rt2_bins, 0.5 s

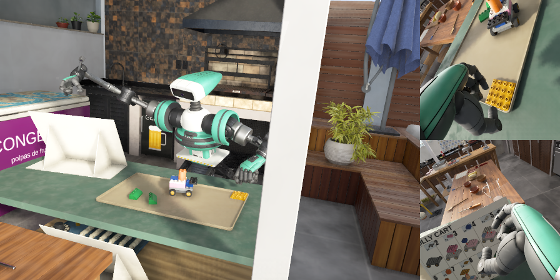R 580 -421 339, 20 80 -57, 97 -25 -1, 22, tips 16 21 106, 17 73 107, 6 44 74, -10 40 66, -22 39 59. L 450 513 55, 0 0 -100, -86 51 -1, 21, tips 16 -22 107, 17 -72 108, 6 -44 74, -10 -40 66, -21 -39 60. Base. Camera 1620 1019 568, -83 -49 -25, -53 85 7

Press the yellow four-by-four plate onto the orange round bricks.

0 128 128 128 128 128 128 194 128 128 128 128 128 128 128 128 128 128 128 128 128 128 128 128 128 102 128 127 129 200 128 128 128 128 128 128 128 128 128 128 128 128 128 128 128 128 128 128
